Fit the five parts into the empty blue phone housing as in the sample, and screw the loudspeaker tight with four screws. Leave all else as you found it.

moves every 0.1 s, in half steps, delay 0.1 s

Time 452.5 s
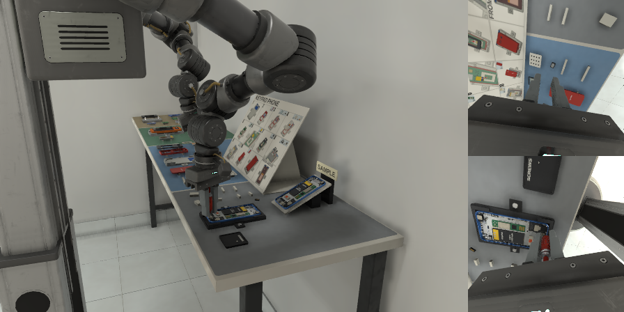C516 R487597453500600500447500415015e529500419 L480574536532594515410535474022e450480584

R500500500500368500500e499504497
R500500500500370500500
R500500500500370500500e500500500
R499498502500368500500e500500500
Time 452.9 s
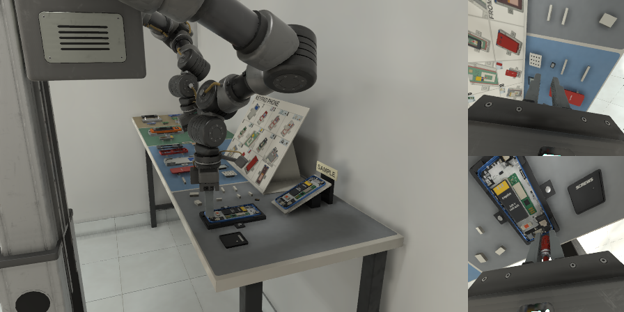C516 R487597453500600500533500406015e529500420 L480574535532594515410535474022e450480584

R500500500500370500500e498504499
R500500500500370500500e499504497
R500500500500370500500e500500500
R498500499500368500500e499504497
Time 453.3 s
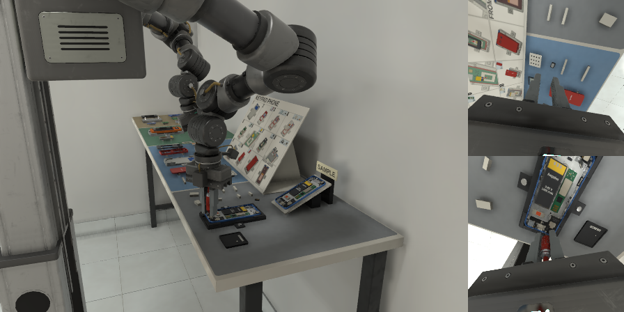C516 R487597453500600500594500465015e529501419 L480574535532594515410535475022e450480584

R498500499500376500500
R498500499500418500500
hold
R500502500
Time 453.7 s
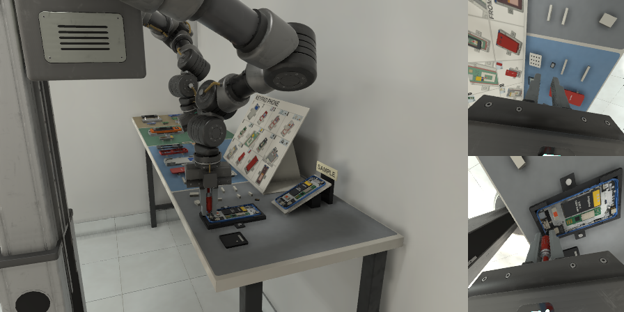C516 R486597453500600500597500523015e529499420 L480574535532594515410535475022e450480584

R500504500500510500500
R500504500500550500500
R501502498500594500500
R501502498500622500500e496530479
